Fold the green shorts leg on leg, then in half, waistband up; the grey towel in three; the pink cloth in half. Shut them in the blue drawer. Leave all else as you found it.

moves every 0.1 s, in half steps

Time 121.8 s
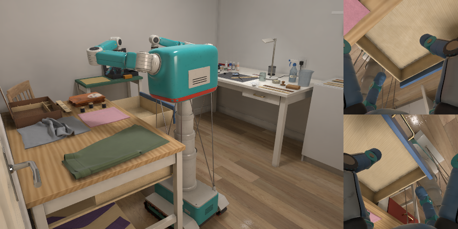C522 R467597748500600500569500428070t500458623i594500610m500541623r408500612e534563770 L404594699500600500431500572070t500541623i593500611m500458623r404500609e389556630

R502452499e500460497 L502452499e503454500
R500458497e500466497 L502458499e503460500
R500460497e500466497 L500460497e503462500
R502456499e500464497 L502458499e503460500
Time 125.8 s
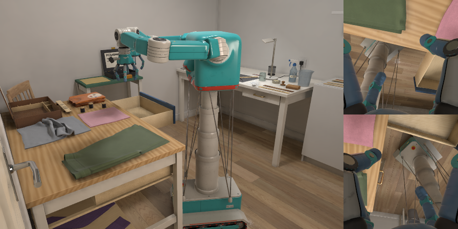C522 R440580655500600500599500512070t500458623i594500610m500541623r408500612e465547721 L441578574500600500401500488070t500541623i593500611m500458623r404500609e488537522

B514535522
B517537531
B520538539
R499498497 L499498497 B522540546
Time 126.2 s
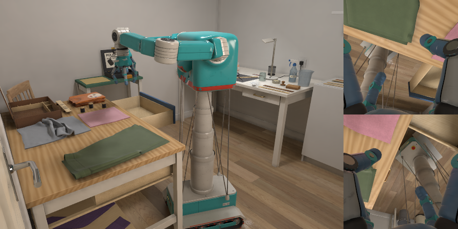C522 R428580635500600500596500528070t500458623i594500610m500541623r408500612e444547707 L442578556500600500404500472070t500541623i593500611m500458623r404500609e496537513

B524542551
B525544555
L501498498 B526546557
B526549558
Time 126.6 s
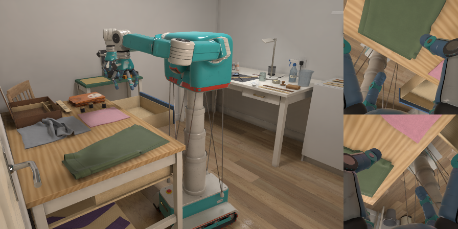C522 R417580605500600500587500549070t500458623i594500610m500541623r408500612e417547679 L449577532500600500413500451070t500541623i593500611m500458623r404500609e511537502

B526551555
B525554552
R503496500 B523556548
B521559543
